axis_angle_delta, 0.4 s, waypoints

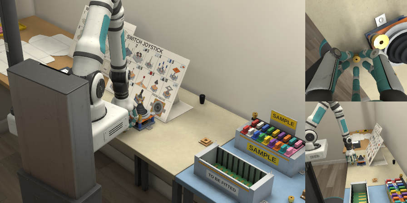R 385 105 838, 5 0 -100, -1 -100 0, 35, tips 0 -25 146, 25 -8 146, 15 21 147, -15 21 146, -24 -8 147. Base. Camera -980 -1042 2034, 69 50 -52, 59 -81 0

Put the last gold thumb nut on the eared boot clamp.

position: 0.2 0.0 -1.5; rotation: 0.25 -0.16 -0.96 0.1; gripper: 2.3; thumb: 0.0 0.7 -0.3; index: -1.1 0.3 -0.5; middle: -0.6 -0.9 -0.5; ring: 0.5 -0.8 -0.5; little: 1.0 0.4 -0.5
base: 0.0 0.0 0.0
